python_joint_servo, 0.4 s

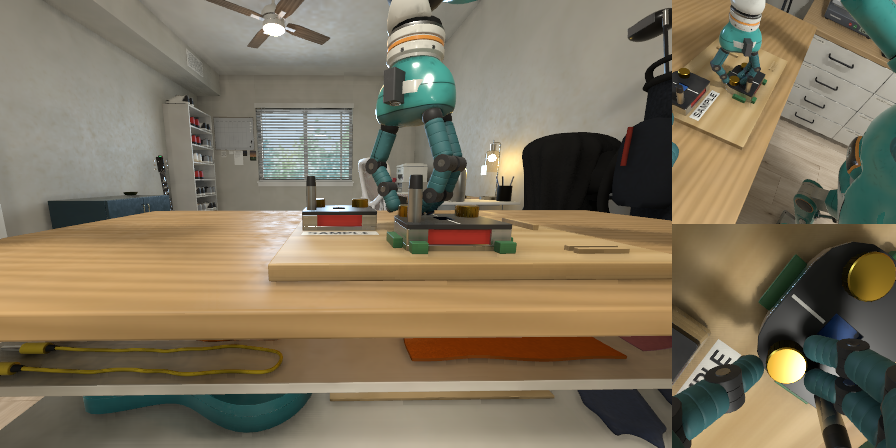R joints 133 44 -83 93 -74 88 22, 503 -6 62, 0 0 -100, -58 -82 0, 24, tips 0 -21 145, 12 20 146, -12 20 146. L joints 33 83 67 120 -38 90 -79, 299 268 323, 29 -84 -46, -86 -44 27, 126, tips 0 75 145, 12 -74 147, -12 -74 147. Torso joints 328. Base. Camera 179 18 86, 97 19 -17, 19 -98 0
right.servo_j([2.315, 0.774, -1.445, 1.616, -1.299, 1.537, 0.382])
right.gripper.move(0.024)
right.move_thumb(0.000, -0.021, 0.145)
right.move_index(0.012, 0.020, 0.146)
right.move_middle(-0.012, 0.020, 0.146)
left.servo_j([0.576, 1.443, 1.175, 2.096, -0.659, 1.563, -1.379])
left.gripper.move(0.126)
left.move_thumb(0.000, 0.075, 0.145)
left.move_index(0.012, -0.074, 0.147)
left.move_middle(-0.012, -0.074, 0.147)
torso.move(0.328)
base.move(0.000, 0.000, 0.000)

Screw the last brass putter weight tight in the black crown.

right.servo_j([2.290, 0.774, -1.408, 1.623, -1.322, 1.561, -0.218])
right.gripper.move(0.027)
right.move_thumb(0.000, -0.023, 0.145)
right.move_index(0.012, 0.022, 0.146)
right.move_middle(-0.012, 0.022, 0.146)
